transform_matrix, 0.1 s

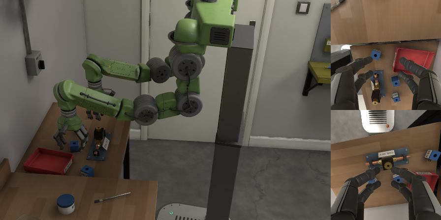R 481 94 170, 0 0 -100, 0 100 0, 23, tips 18 -20 147, 18 20 146, -18 20 146, -18 -20 147. L 501 330 170, 0 -1 -100, 100 7 0, 60, tips 18 38 147, 18 -38 147, -18 -38 147, -18 38 147. Base. Camera -89 1535 1164, 15 -83 -53, -98 -20 4
right matrix: -1.000 0.000 -0.001 0.481 0.000 1.000 0.000 0.094 0.001 0.000 -1.000 0.170; gripper: 0.023; thumb: 0.018 -0.020 0.147; index: 0.018 0.020 0.146; middle: -0.018 0.020 0.146; ring: -0.018 -0.020 0.147
left matrix: -0.069 0.998 0.001 0.501 0.998 0.069 -0.006 0.330 -0.006 0.001 -1.000 0.170; gripper: 0.060; thumb: 0.018 0.038 0.147; index: 0.018 -0.038 0.147; middle: -0.018 -0.038 0.147; ring: -0.018 0.038 0.147
base: 0.000 0.000 0.000

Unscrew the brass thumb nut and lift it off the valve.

right matrix: -1.000 0.009 -0.002 0.480 0.009 1.000 -0.001 0.095 0.002 -0.001 -1.000 0.168; gripper: 0.024; index: 0.018 0.020 0.147; middle: -0.018 0.020 0.147
left matrix: -0.069 0.998 0.002 0.501 0.998 0.069 -0.006 0.330 -0.006 0.001 -1.000 0.170
